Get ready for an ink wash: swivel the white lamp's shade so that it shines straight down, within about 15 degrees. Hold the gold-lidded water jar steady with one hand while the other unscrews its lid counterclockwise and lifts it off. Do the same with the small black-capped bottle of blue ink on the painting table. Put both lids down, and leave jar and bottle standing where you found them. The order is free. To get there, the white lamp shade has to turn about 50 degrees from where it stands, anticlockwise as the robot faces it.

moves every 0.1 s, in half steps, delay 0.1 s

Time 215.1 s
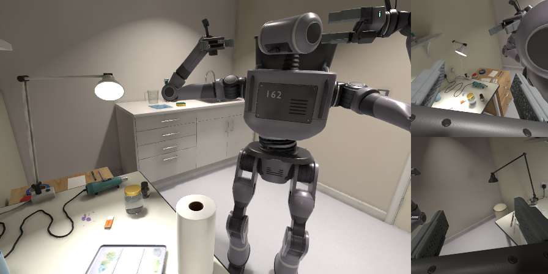C519 R514482471526506404404512475094e459538515 L590475425406508532532541585094e663538391

hold
R489502498501504498500
R475502498503510493500
R452504495503518485500
R428508492506526480500
R409512490506534474500
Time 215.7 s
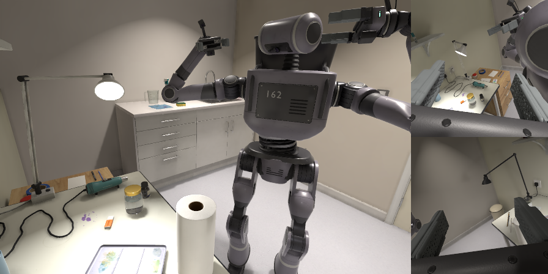C519 R507483470517507402403520484094e459539514 L590475425406508532532541585094e663538391

R397516491507540470500
R391522491505542468500e511536510
R391526491505544468500e514540532
R391530493503544469500e517542537
R392532494501546467500e518538535
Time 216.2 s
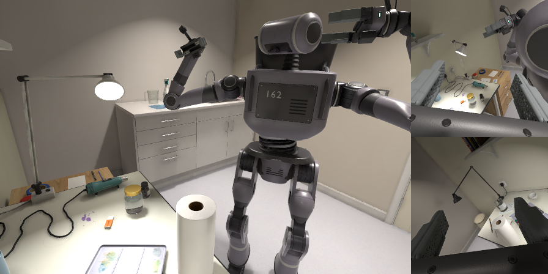C519 R480489468485512402413545519094e461548515 L590475425406508532532541585094e663538391

R392538494499546467500e519542526
R394542494499546469500
R396546495497546470500
R398548495495546468500
R405550498493544471500
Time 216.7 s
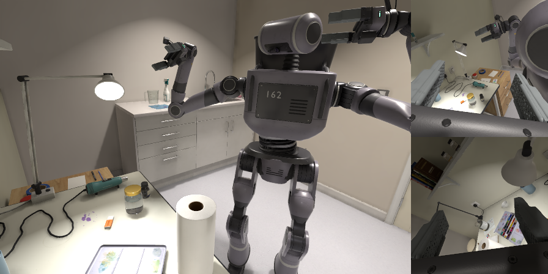C519 R453500467452520415442566548094e465558520 L590475425406508532532541585094e663538391

R415548497494540475500
R432540499493534481500
R451528499495524487500
R471518499498514492500
hold
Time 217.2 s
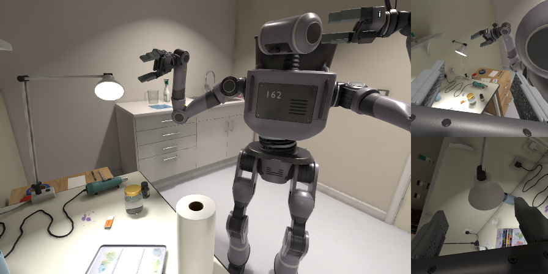C519 R435510466433527430471577557094e469566521 L590475425406508532532541585094e663538391

R500500500500502500500
hold
R500500500500500500497
R492502494
R482504484500500500491
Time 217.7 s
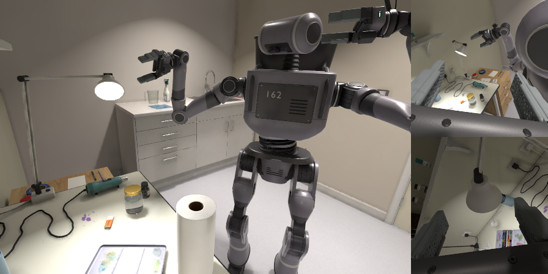C519 R434511466432527431472577558094e469566521 L590475425406508532532541585094e663538391

R466510471
R451514458502502501485
R438518447
R431520440
R433520442500502500500
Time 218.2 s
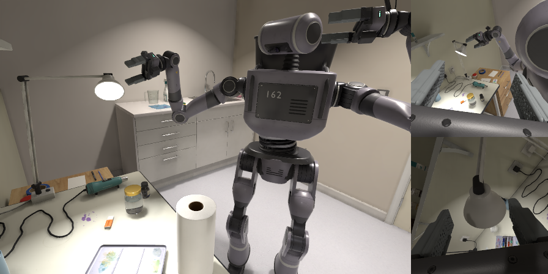C519 R423514456432528432472576559079e469565521 L590475425406508532532541585094e663538391

R442518446
R453514456
R463512465500500500497
R472510476500500500497
R481506482
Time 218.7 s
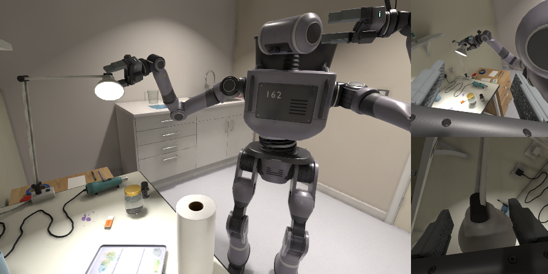C519 R410519444431529433473575560079e467561519 L590475425406508532532541585094e663538391

R489504488498500500460
R497500497498500500460
R502498500498500500460
R502498501500500500490
R502498501500500502490
R502498501500500502490
hold
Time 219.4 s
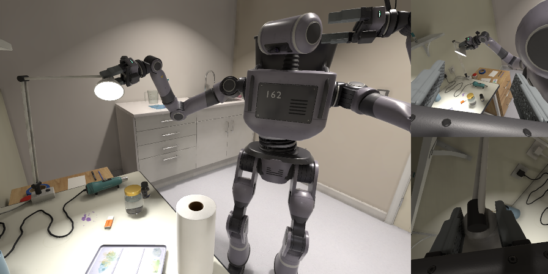C519 R408520442431528433473575560044e466561518 L590475425406508532532541585094e663538391

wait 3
R500500502509500504500
R501502504521500510500
R499502506530500514500
R499504506535500517500
R499504506535500518500
R497502507535498518500
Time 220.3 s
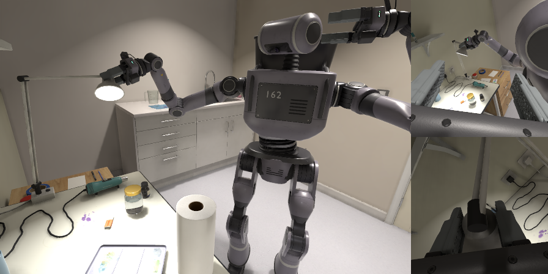C519 R407521443428534439467561572044e465555521 L590475425406508532532541585094e663538391

R497502507535498517500
R497502507535498517500
R497502507535498518500
R497500507537498518500
R497500507535498518500
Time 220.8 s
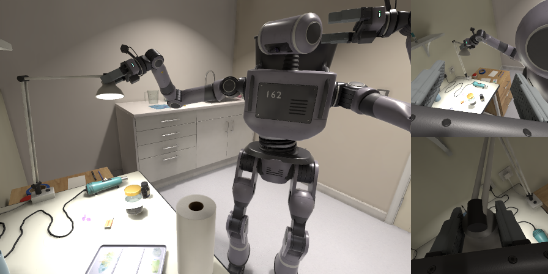C519 R407522445423541451461531587044e462545526 L590475425406508532532541585094e663538391

R497500505533498517500
R499500504527498512500
R499500502521498510532
R499498502514498507500
R500498500512498506500
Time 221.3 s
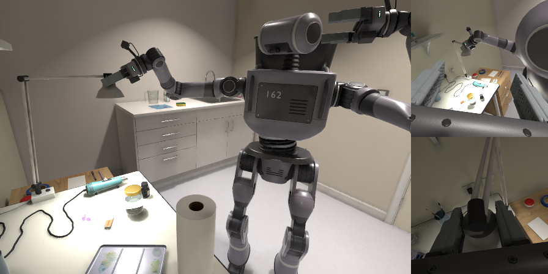C519 R406522447418542462459503591044e461536529 L590475425406508532532541585094e663538391

R500498500
hold
hold
hold
hold
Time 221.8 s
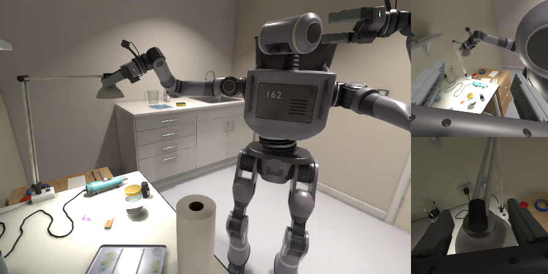C519 R406522447417542464458497591076e461534529 L590475425406508532532541585094e663538391

hold
R514494505500498500500 L491514498502500500500
R530486514502498500503 L482530494
R550476521 L471552490504498499500
R568474527503498497507 L462570488508498498500
R584494527504496493500 L451586485510498498500
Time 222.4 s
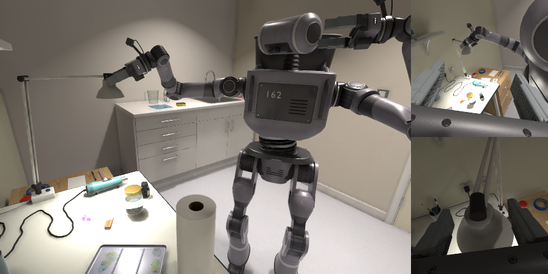C519 R411519450417543463458496591076e461537529 L587481424405508532532540586094e663543392

R589522522506494490503 L447596484510498500500
R573564505507494488500 L444600482510498500500
R553596492509492486500e514556499 L444600482510498498500
R541612480509492486500e518550508 L443600483508498498500
R536614479509492486505e519538520 L444600482508498498500
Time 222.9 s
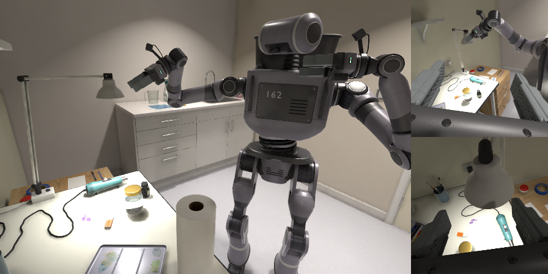C519 R431528453423551461453496588086e463547527 L574505420405506531531531590094e662564400

R531612476509492486500e518538516 L446600482510498498500
R527614473509492486500e519540510 L444600480510496498500
R521614468507492486500e518536506 L442600481510496498500
R517612465507492486500e515530503 L444600482510498498500
R512610462507492486500 L446600482510498498500
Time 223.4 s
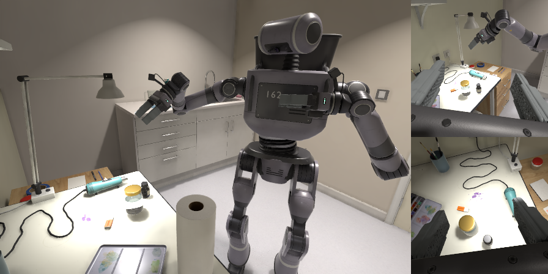C519 R438558446433563461446496584091e468558531 L559531416405504530530524592094e660581412

R507610459507492486500 L446600482510498498500
R500608457507492486500 L444600482510498498500
R495606454507490486500 L444602482510496498500
R493604450505490486500 L444602482510496498500
R493602450505492486500 L444600482510498498500e461522536
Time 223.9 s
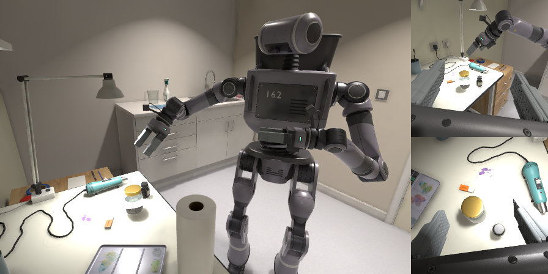C519 R440586436445573461440497580091e470564527 L545558412404503529529515595094e655590423

R491594455505492486500 L444598482510498498500e454518533
R493584461504492489500 L444600482510498498500e452514530
R495564470502494491500 L446600482510496498500
R497542478503496495500 L446600482510496498500
R497520488501498498500 L451592485508498498500
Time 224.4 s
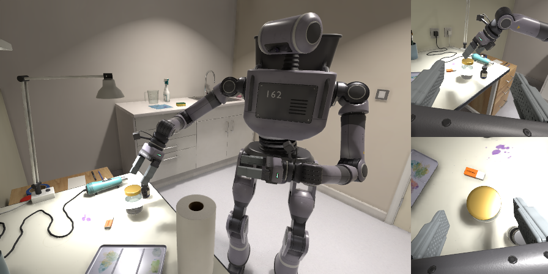C519 R438610426455580461434500575091e474573518 L530584408404502527527506596094e643594431

L456580486506498499500
L467562489505498497500
L478544493503498497500
L488522494
hold
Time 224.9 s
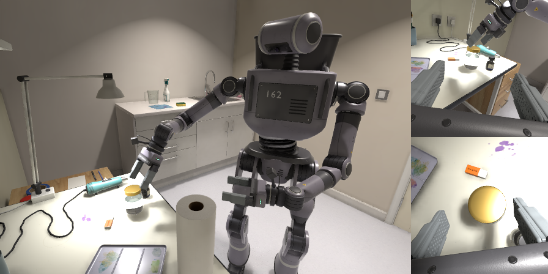C519 R438612424456581461433500575091e474574516 L520602405404502526526500597094e631593433

hold
hold
R496506509
R493516516
R488534509
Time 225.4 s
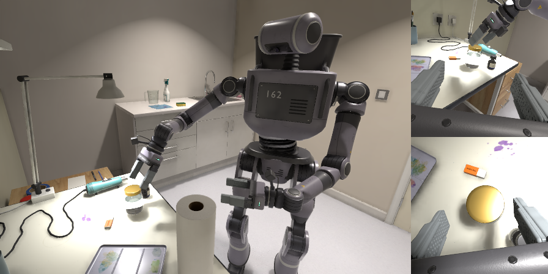C519 R437613425456581461433500575091e474573517 L520603405403502526526500597094e630593433

R485550495
R482556486
R482550484
R482540486
R487534489
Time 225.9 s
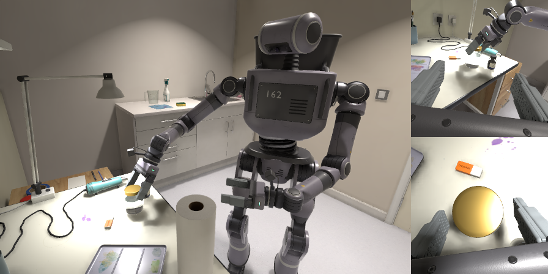C519 R433625424456581461433500574091e476576514 L520603405403502526526500597094e630593433

R489524490
R494516493498500500460
R497508497500500500460
R500502500500500500460
R500498500
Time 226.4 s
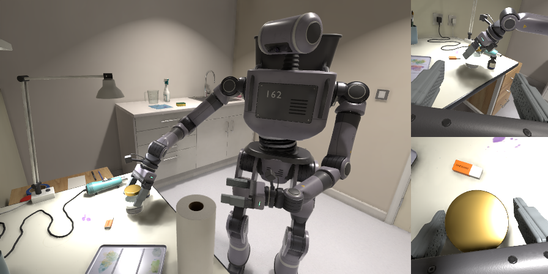C519 R431630422456581461433500574088e478578511 L520603405403502526526500597094e630593433

R500498500500500500460
R500498500500500500490
R500498500500500500490
R500498500500500500490
hold
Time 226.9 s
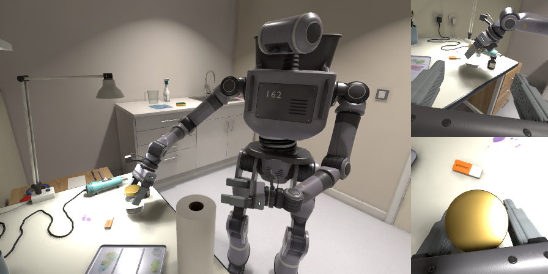C519 R431630422456581461433499574066e478578511 L520603405403502526526500597094e630593433

hold
hold
hold
hold
hold
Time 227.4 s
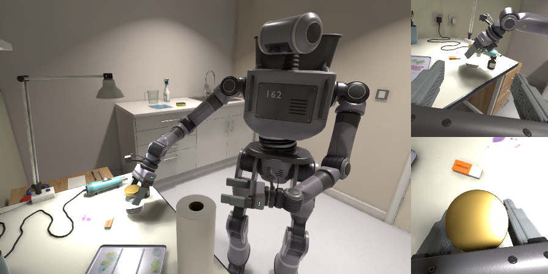C519 R431630422456581462433499574066e478578511 L520603405403502526526500597094e630593433

hold
R500496500
hold
hold
R502484500
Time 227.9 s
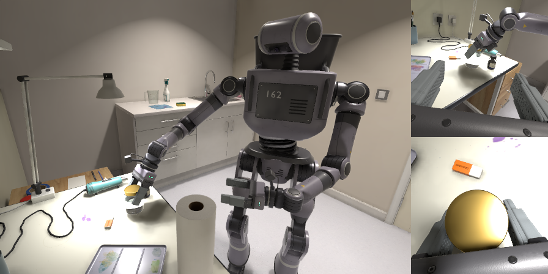C519 R431630422457581461433500574066e478578511 L520603405403502526526500597094e630593433

R504470499
R510452498498496500500
R524440496500492500500
R549440491500488500500
R573446485500484500500
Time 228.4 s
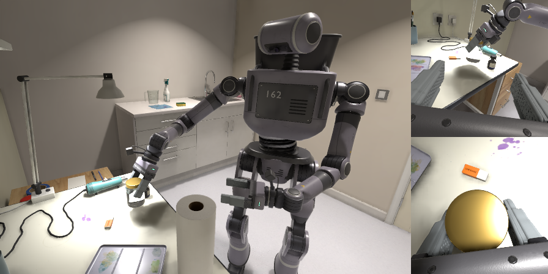C519 R435620421458581460431500572066e476576513 L520603405403502526526500597094e630593433

R592456481500480500500
R600462479500476500500
R604466478500476500500
R604468478500476500500
R603468476500478500500
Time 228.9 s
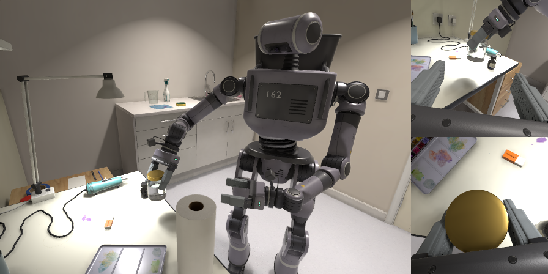C519 R459610416466581453418500558066e475575513 L520603405403502526526500597094e630593433

R603468476500476500500
R604466478500476500500e517520465
R604466478500476500500
R602468478500478500500
R594468480498480500500
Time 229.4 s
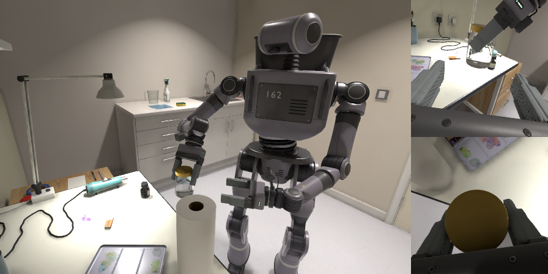C519 R486602410477581447408500540066e479580505 L520603405403502526526500597094e630593433

R582472483498482500500
R569476486500484500500
R551482488500488500500
R535488492500492498500
R518494498
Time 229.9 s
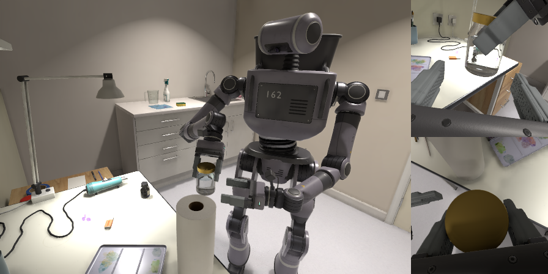C519 R504596406484581444404500527066e483582495 L520603405403502526526500597094e630593433

R508496500500498500500
hold
hold
hold
hold
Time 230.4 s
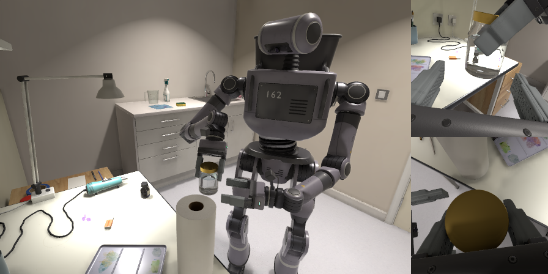C519 R506595406485581444403500526066e484582494 L520603405403502526526500597094e630593433

R498500500
hold
hold
hold
L489500505
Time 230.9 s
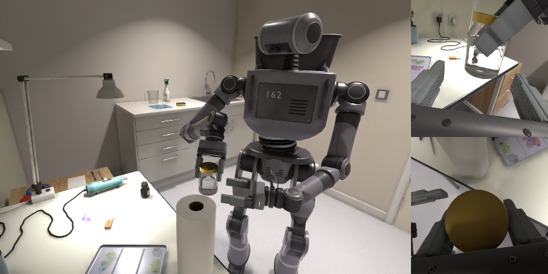C519 R505596406485581444403500526066e484582494 L520603405403502526526500597094e630593433

L476502512
L459502520
L454502521
L466500514e479486489
Le504488474
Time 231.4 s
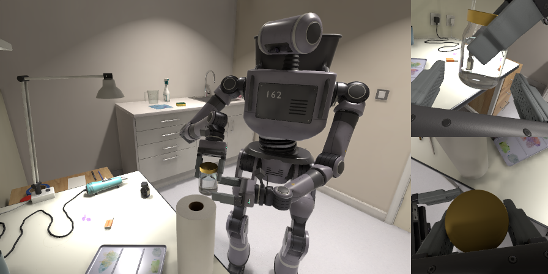C519 R505596406485581444403500526066e484582494 L511604408403502526526501597094e624591434

Le516490470
L500500500e514492472
L484500504e494488483
L463502511e467484498
L464500513e467484498
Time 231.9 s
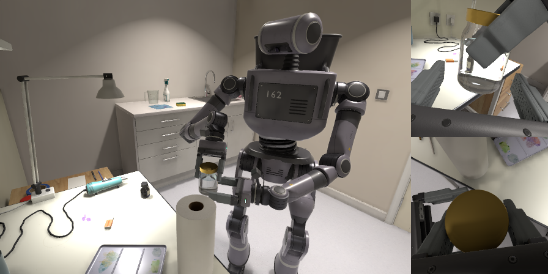C519 R505596406485581444403500526066e484582494 L509604409403502526526500597094e625588428

Le489488488
L498500500e505490478
Le509490477
L494498501
L484500504
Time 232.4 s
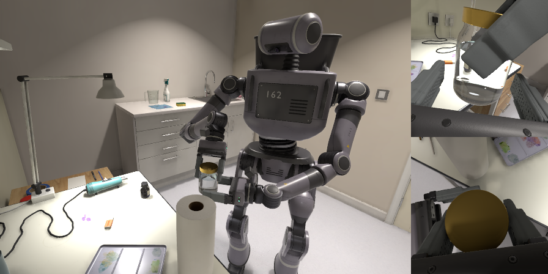C519 R505596406485581444403500526066e484582494 L505604410403502526526501597094e622585425

L475498508
L475500508502500500500
L485500506502500500460
L495500503500500500460
L500500500500500500460
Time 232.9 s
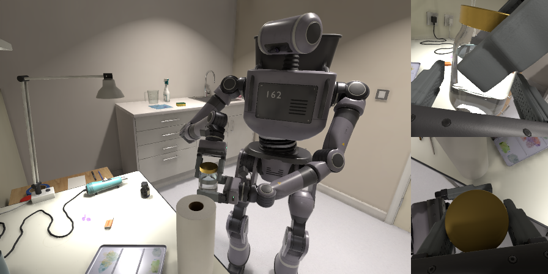C519 R505596406485581444403500526066e484582494 L500604411403502526526500597094e617583426

hold
L500500500500500500490
L500500500500500500490
L500500500500500500490
hold
